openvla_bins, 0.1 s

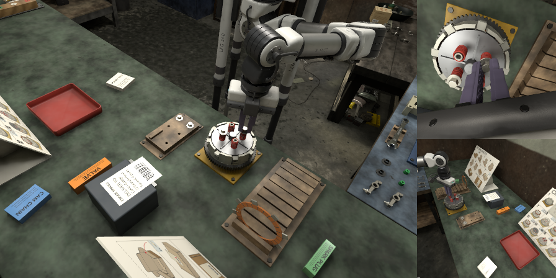R 94 -31 700, -7 67 74, 98 18 -7, 11. Base. Camera 610, 7 -67 -74

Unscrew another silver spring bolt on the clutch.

128 128 128 131 98 95 0 128 128 128
